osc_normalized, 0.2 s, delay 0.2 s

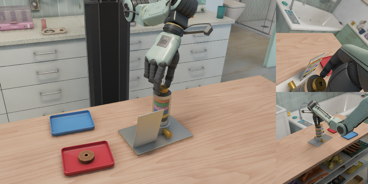R 760 13 1027, 0 -1 -100, 62 -79 0, 22, tips 19 27 149, 20 85 150, 8 52 88, -13 48 79. Camera 1489 -292 1438, -84 26 -48, 28 96 3

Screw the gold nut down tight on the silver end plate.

[0.005, 0.002, -0.001, 0.004, 0.002, 0.431, 0.61, 0.000, 0.000, 0.000, 0.000, 0.000, 0.000, 0.000, 0.000, 0.000, 0.000, 0.000, 0.000]
